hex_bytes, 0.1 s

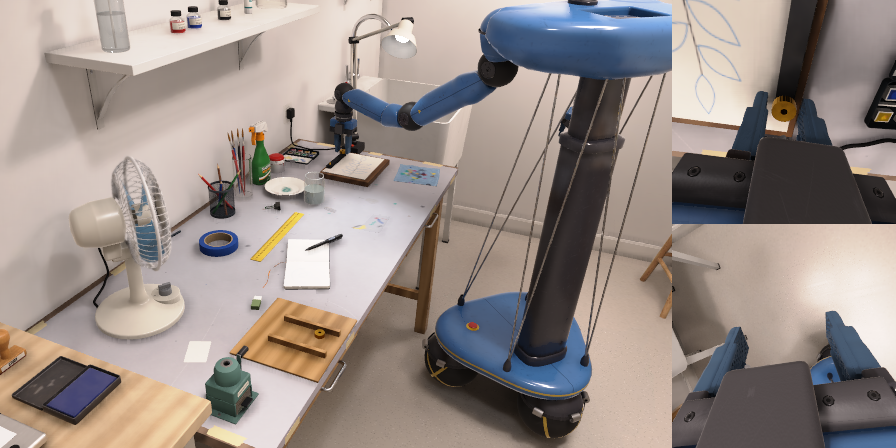R 956 799 2198, 10 90 42, 83 16 -54, 80. L 45 846 2130, 0 100 0, -91 0 42, 33. Base. Camera 1660, 1 48 87, 100 -2 0

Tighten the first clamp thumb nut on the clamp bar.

8008008008008008002697F98037F78037FF515A77800800800
